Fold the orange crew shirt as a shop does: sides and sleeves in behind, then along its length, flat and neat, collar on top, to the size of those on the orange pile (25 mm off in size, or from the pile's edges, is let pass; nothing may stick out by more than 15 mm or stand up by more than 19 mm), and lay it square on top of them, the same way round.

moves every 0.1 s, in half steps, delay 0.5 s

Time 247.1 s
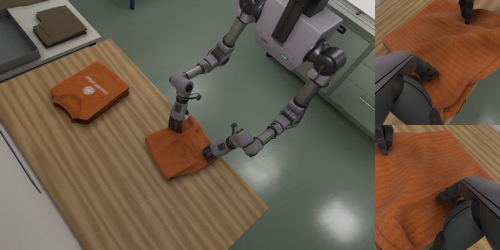C557 R545834467525596508462517409096t515488623i526604625m505606625r484607622l460602603e588784550 L588835429511596524595482526096t515512623i526396625m505394625r484394622l460398603e676785461

R510502502 L514502508
R510502502 L514500508r500501500
R512502500m500499500r500499500 L516500510
R512502502 L518502510m500501500
R512502502 L518502510
R512502502 L516500510
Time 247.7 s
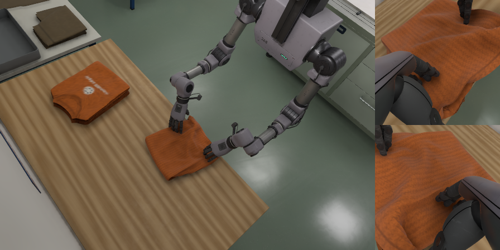C557 R545834467525596508462517409096t515488623i526604625m505607625r484607622l460602603e589784550 L589835430511596524595482526096t515512623i526396625m505393625r484393622l460398603e677785462

R512502500 L516500510m500502500
R510502500 L516502508
R510500500 L514502508
R508500500 L512500508
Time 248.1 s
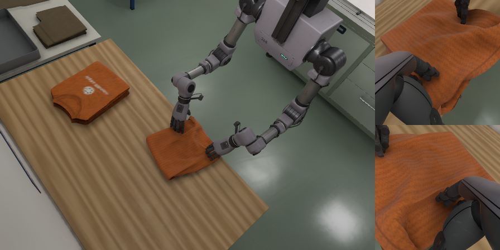C557 R548834467525596507462517409096t515488623i526604625m505607626r484606622l460602603e591784550 L593835432511596524595482526096t515512623i526396625m505392625r484394622l460398603e681785464

R508502502 L510500506
L506502502
hold
Rm500499499
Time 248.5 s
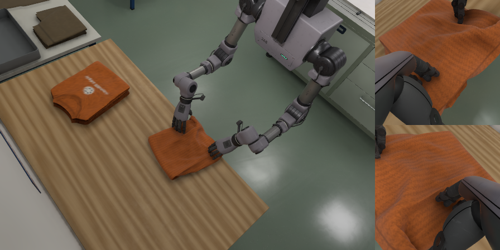C557 R550834467525596508462517409096t515488623i526604625m505606626r484606622l460602603e593785551 L596835434511596524595482526096t515512623i526396625m505394625r484394622l460398603e685785466

Rr500500499 Lm500501501
hold
hold
Rm500500501
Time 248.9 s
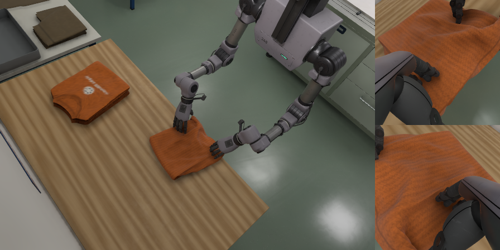C557 R551834468525596508462517409096t515488623i526604625m505606626r484606622l460602603e594785551 L598835435511596524595482526096t515512623i526396625m505394625r484394621l460398603e686785466

Rr500499501
hold
hold
Lr500501501
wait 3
Lm500500499
hold
Lr500501500
hold
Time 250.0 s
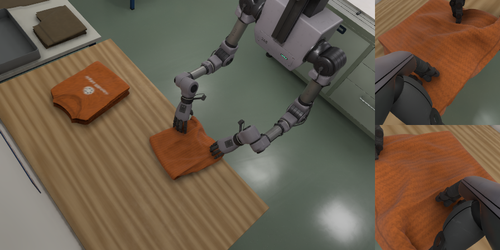C557 R551834468525596508462517409096t515488623i526604625m505606625r484606622l460602603e594785551 L598835435511596524595482526096t515512623i526396625m505393625r484394622l460398603e686785466

hold
hold
Lm500500501r500500499
hold
hold
Lm500501500
hold
Lr500501501
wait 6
Rr500500501
hold
hold
hold
Rr500500499
hold
hold
hold
Rr500499500
Lr500500501
hold
hold
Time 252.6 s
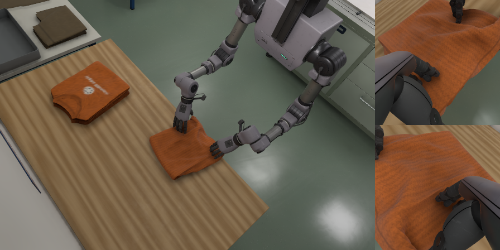C557 R551834468525596508462517409096t515488623i526604625m505606625r484606621l460602603e594785551 L598835435511596524595482526096t515512623i526396625m505394625r484393622l460398603e686785466

hold
Lr500500499
Rr500500501
hold
hold
Rr500499500
Lr500501500
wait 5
Lm500500501
hold
hold
Lr500500501
hold
hold
Lm500501499r500501500
hold
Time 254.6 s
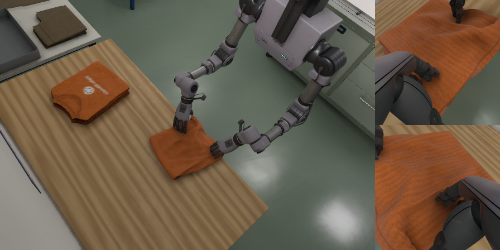C557 R551834468525596508462517409096t515488623i526604625m505606625r484606622l460602603e594785551 L598835435511596524595482526096t515512623i526396625m505393626r484393622l460398603e686785466

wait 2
R502484500 L502484502
R502468500 L502466502
R500460500 L500458500
R500460502 L500460498500500502500
R504464518494496502500 L510464496498504506500m500499500
R510468536488492504500 L522468492498508510500
R517466554486490506500 L532466490496510516500
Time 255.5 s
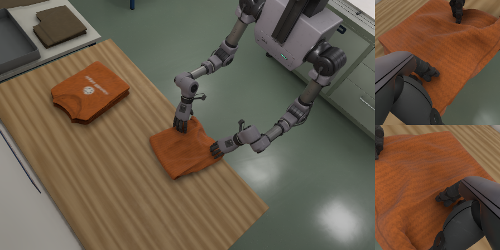C557 R551832468526596508462517409096t515488623i526604625m505606625r484606622l460602603e594785551 L598832435511596524595482526096t515512623i526396625m505394625r484394622l460398603e686785466

R519460560484488508500 L536462488494512518500
R519460562482488508500 L536460488494512518500
R519460562482488508500 L536460488494512520500
R517464556484490506500 L532464490494510518500
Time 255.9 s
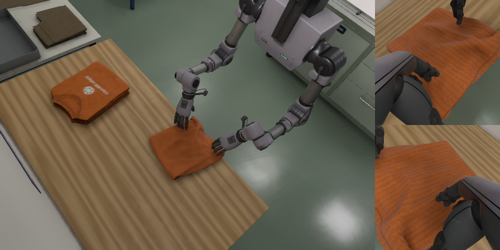C557 R552824470524597505464514408096t515488623i526604625m505606625r484606622l460602603e594785556 L599824434509597523596486525096t515512623i526396625m505394625r484394622l460398603e690785463

R515472546486492506500 L526470490496508514500
R506484526492494504500 L514482494498506508500
hold
R500500500
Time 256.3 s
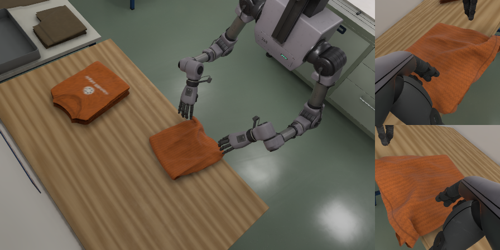C557 R555815483518598495471500404096t515488623i526604625m505606625r484606622l460602603e593782577 L606815432497598518599500516096t515512623i526396625m505393625r484394622l460398603e706780455

hold
hold
hold
hold
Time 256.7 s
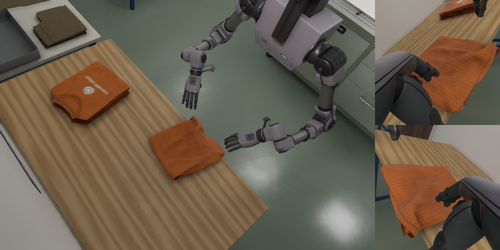C557 R558810490514598488477491403096t515488623i526604625m505606625r484606622l460602603e592778588 L611810430490598516599509511096t515512623i526396625m505393625r484394622l460398603e713776451

hold
hold
L500498500
L500494502500502504500
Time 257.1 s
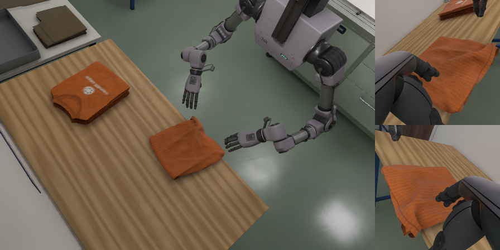C557 R558810490515598488477492403096t515488623i526604625m505606625r484606622l460602603e592778589 L611810430490598516599508511096t515512623i526396625m505393625r484394622l460398603e713776451

L498490506498508508500
L496484512498512510500
L496478516498514514500
L494470516498516518500
L496464516498518522500
L494458518496518526500
L496452518494518530500
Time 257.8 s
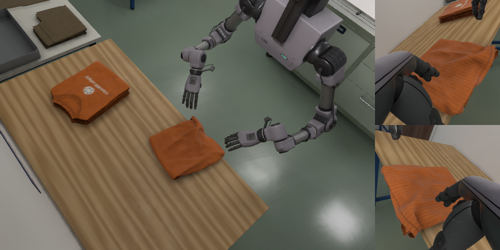C557 R558810490515598488477492403096t515488623i526604625m505606625r484606622l460602603e592778589 L610809431487598516599512507096t515512623i526396625m505393625r484394622l460398603e714776451

L496446516494518534500
L498442512492518536500
L498434508492514540500
L500432502493510542500
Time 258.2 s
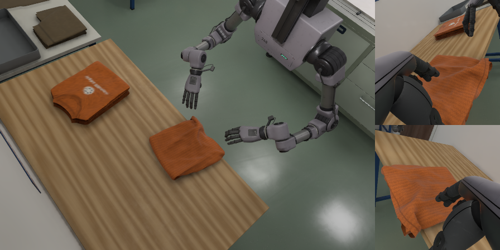C557 R558810490515598488477492403096t515488623i526604625m505606625r484606622l460602603e592778589 L609802434477596517597524496096t515512623i526396625m505393625r484394622l460398603e716775451

L504428494491506544500r500499500
L508430486489500542500
L510430478488494540500
L514432470490488540500
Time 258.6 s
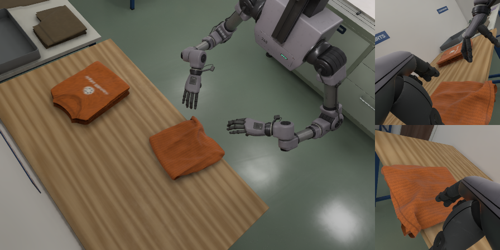C557 R558810490515598488477492403096t515488623i526604625m505606625r484606622l460602603e592778589 L607788438453587516584550480096t515512623i526396625m505393625r484394622l460398603e722772452

L516442462490482536500
L519452454490478532500
L523464448490474524500
L525478446492470518500
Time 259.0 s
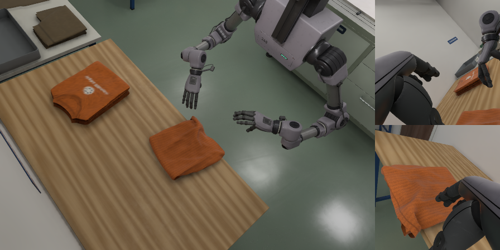C557 R558810490515598488477491403096t515488623i526604625m505606625r484606622l460602603e592778589 L607772435428569512564572473096t515512623i526396625m505393625r484393622l460398603e728768452

L525494446494468510500
L527512444496468502500
L527528446498470494500
L525542452500472488500
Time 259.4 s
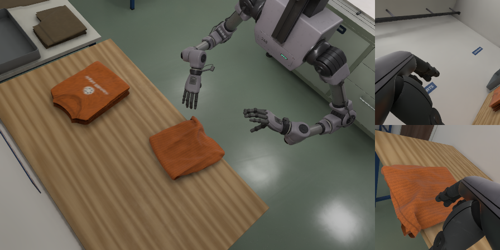C557 R558810490515598488477492403096t515488623i526604625m505606625r484606622l460602603e592778589 L610760428414551499549583474096t515512623i526396625m505393625r484393622l460398603e733765453

L523558458504474482500
L522570466508478478500e508494514
L518574476510484476500e504498510
L514578486512488476500e502500508
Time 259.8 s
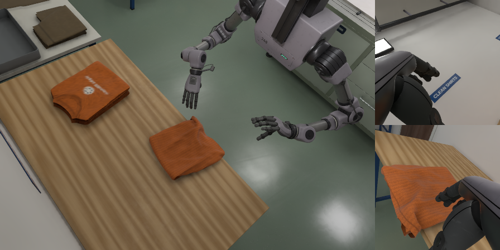C557 R558810490515598488477492403096t515488623i526604625m505606625r484606622l460602603e592778589 L616759413414544476549586482096t515512623i526396625m505393625r484393622l460398603e741758455

L510578498514494476500
L506574508516500476500
R500500500 L502568516516506478500
L500562524516510482500
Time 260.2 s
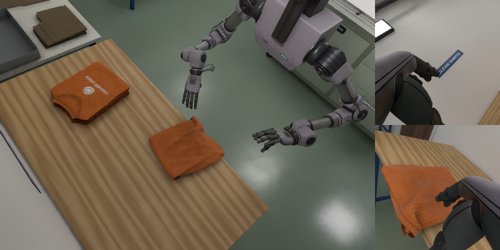C557 R558810490515598488477492403096t515488623i526604625m505606625r484606622l460602603e592778589 L622772404425556464562579495096t515512623i526396625m505393625r484393622l460398603e743755456

L498552532516512486500
L494544538516514488500
L492534540514516492500
L492526540512518494500
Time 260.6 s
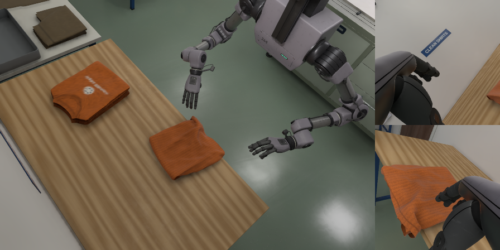C557 R558810490515598488477492403096t515488623i526604625m505606625r484606622l460602603e592778589 L624790404438572469575567504096t515512623i526396625m505393625r484393622l460398603e742757457

L494518536512518496500
L494512534510516498500
L494508532508514500500
L494506528508512502500
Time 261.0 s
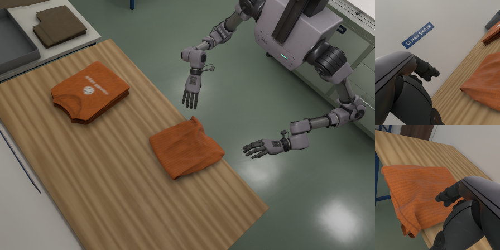C557 R558810490514598488477492403096t515488623i526604625m505606625r484606622l460602603e592778588 L624801412443580484581558504096t515512623i526396625m505393625r484393622l460398603e740759458

L496504522506510502500
L496500514504506500500
L498500508
L500500504502502500500
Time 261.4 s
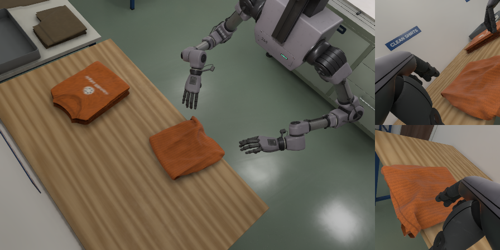C557 R558810490514598488477492403096t515488623i526604625m505606625r484606622l460602603e592778588 L622805421444582496583556498096t515512623i526396625m505393625r484393622l460398603e739760457

L500500500
L500500498
hold
hold
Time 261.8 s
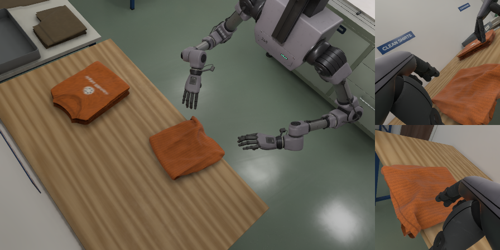C557 R558810490515598488477492403096t515488623i526604625m505606625r484606622l460602603e592778588 L621805426443582503582557495096t515512623i526396625m505393625r484393622l460398603e738761457

hold
hold
hold
hold
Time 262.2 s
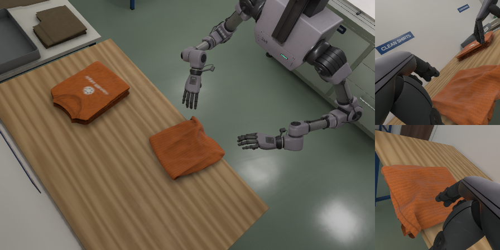C557 R558810490515598488477492403096t515488623i526604625m505606625r484606622l460602603e592778589 L621805426443582504582557495096t515512623i526396625m505393625r484393622l460398603e739760457

R500498500498500500500
R502494498496498500500
R506488496492494502500
R510480492486490504500
R512474490482490506500
R512466488478488508500
R514458488472486510500
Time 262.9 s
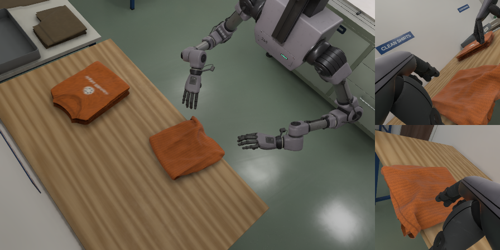C557 R558810490515598487477491403096t515488623i526604625m505606625r484606622l460602603e592777589 L621805426443582504582557495096t515512623i526396625m505393625r484393622l460398603e739760457

R514450490468488512500
R510442490466490512500
R506436492464492514500r500501500
R500428496460496516500
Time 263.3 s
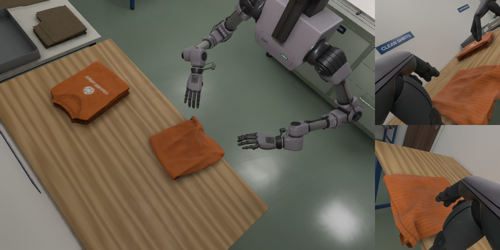C557 R559806488513597479483481403096t515488623i526604625m505606625r484606622l460602603e593777590 L621805426443582504582557495096t515512623i526396625m505393625r484393622l460398603e739760457

R494424502460502518500
R484424508460508518500
R472424514462514518500
R460430522466522516500
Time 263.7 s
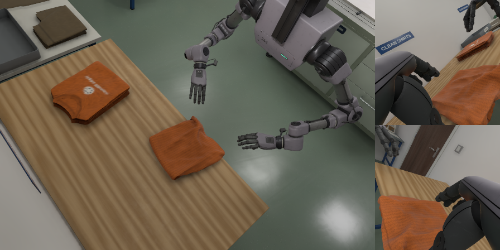C557 R562793484506589455496456410096t515488623i526604625m505606625r484606622l460602603e595774596 L621805426443582504582557495096t515512623i526396625m505393625r484393622l460398603e739760457

R450440533472530514500
R442454541480536512500
R437474549490538508500
R433496555500540504500
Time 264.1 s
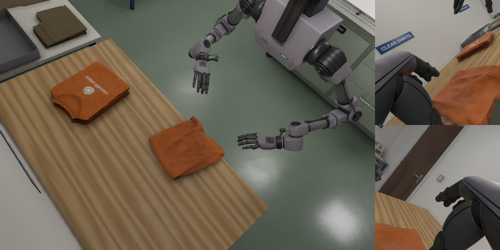C557 R560778484496575434502434425096t515488623i526604625m505606625r484607622l460602603e598771602 L621805426443582504582557495096t515512623i526396625m505393625r484393622l460398603e739760456

R435522563512542500500
R445546567524538496500
R461566566534532492500
R475580562538522488500e512476524
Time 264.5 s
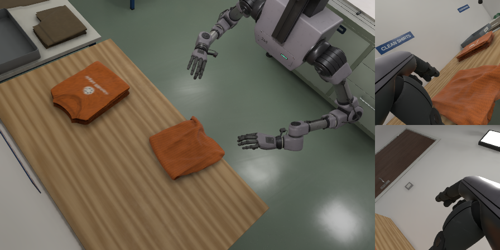C557 R547763492471558424494419441096t515488623i526604625m505606625r484607622l460602603e601765611 L621805426443582504582557495096t515512623i526396625m505393625r484393622l460398603e739760456

R489584554536512484500
R502580536530502482500
R506568518522494484500
R510560504514488486500
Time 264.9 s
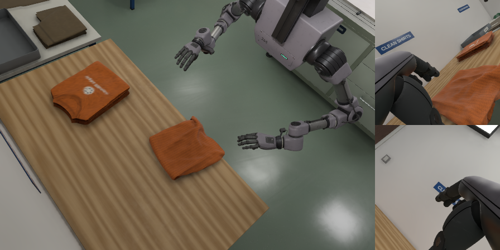C557 R534769506454566441476427436096t515488623i526604625m505606625r484607622l460602603e604758618 L621805426443582504582557495096t515512623i526396625m505393625r484393622l460398603e739760456

R514552496508486488500
R520548490504484488500
R524542486502482488500
R528536484500480490500
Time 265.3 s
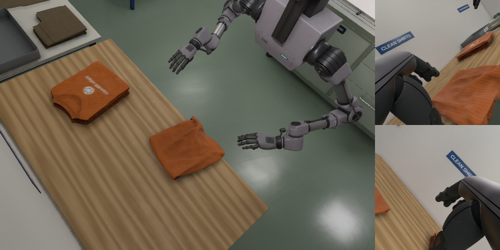C557 R532788516460583462465448423096t515488623i526604625m505606625r484607622l460602603e605756620 L621805426443582504582557495096t515512623i526396625m505393625r484393622l460398603e739760457

R530528480498480492500
R530522478496480492500
R532516476492480492500
R530510478492482494500
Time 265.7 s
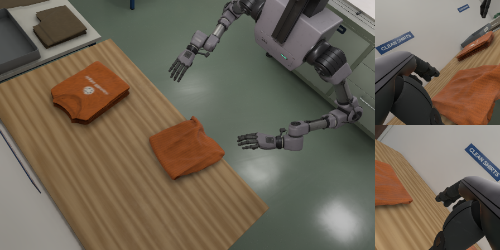C557 R536799515472588462469455416096t515488623i526604625m505606625r484607622l460602603e605759617 L621805426443582504582557495096t515512623i526396625m505393625r484393622l460398603e739760457

R528506480492484496500
R528504480490486496500
R526500480490488496500
R522498482490488496500
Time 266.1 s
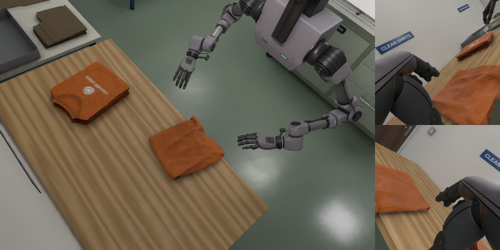C557 R543805510483589457480454413096t515488623i526604625m505606625r484607622l460602603e604761615 L621805426443582504582557495096t515512623i526396625m505393625r484393622l460398603e739760457

R518496484492490498500
R514496488494492500500
R512498492494494500500
R508498494496496498500
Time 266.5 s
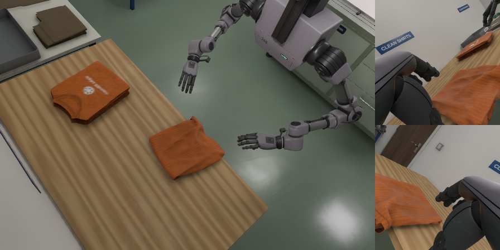C557 R550806505491586450488449415096t515488623i526604625m505606625r484607622l460602603e604763613 L621805426443582504582557495096t515512623i526396625m505393625r484393622l460398603e739760457

R504498496498496498500
hold
hold
hold
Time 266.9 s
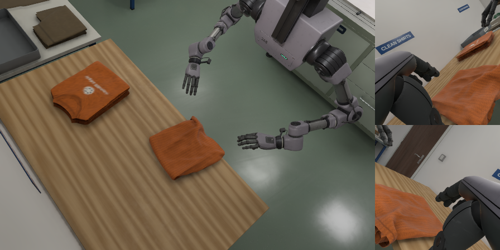C557 R554806502495583444494444417096t515488623i526604625m505606625r484607622l460602603e603763613 L621805426443582504582557495096t515512623i526396625m505393625r484393622l460398603e739760457

hold
hold
hold
hold
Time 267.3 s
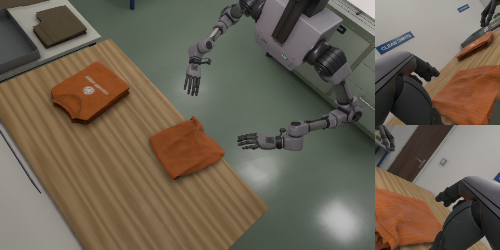C557 R555805501497582443495443418096t515488623i526604625m505606625r484607622l460602603e602763613 L621805426443582504582557495096t515512623i526396625m505393625r484393622l460398603e739760457

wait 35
R502520492492496500500 L496522500500504508500
R504542484484492500500 L492542498502510516500
R504548480480490498500 L488548494504512518500
R504546478482488498500 L488546492504512518500
R504548480482488498500 L488548496504512520500
R504548480480488498500 L490546494504512520500
R504548480480488498500 L490546494504510518500
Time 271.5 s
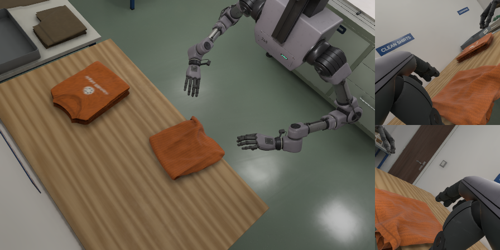C557 R555810499498579438497438421096t515488623i526604625m505606625r484607622l460602603e602765610 L620810426439579506578562493096t515512623i526396625m505393625r484393622l460398603e737762454

R502544480482488498500 L488544496504510516500
R500538484486492498500 L488540498504510514500
R498532488490494498500 L488534498502508510500
R498536488492494498500 L488536498502506508500
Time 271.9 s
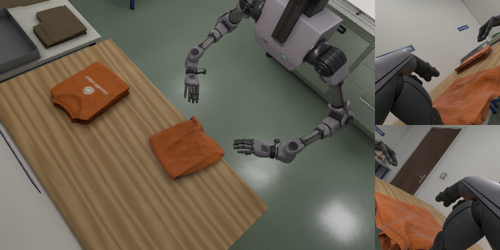C557 R557820494505569428503427431096t515488623i526604625m505606625r484607622l460602603e599772601 L618820425429569514568573488096t515512623i526396625m505393625r484393622l460398603e728769453

R496540486490492500500 L486540496502506510500
R494542482488492500500 L484542496502508510500
R494542482490492498500 L482542496502508510500
R496538486492494498500 L484536498502506510500
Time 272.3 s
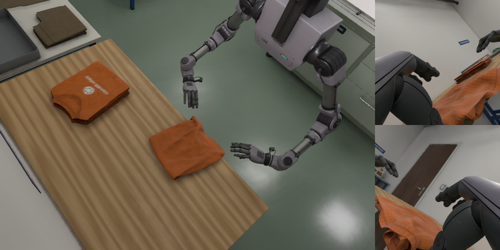C557 R557828490510560421506420440096t515488623i526604625m505606625r484607622l460602603e597778591 L615828425423560520558580486096t515512623i526396625m505393625r484393622l460398603e716775452

R498528490492496500500 L488528498502504508500
R500516494 L494518500
R500506498500498500500 L498506500500502500500
hold
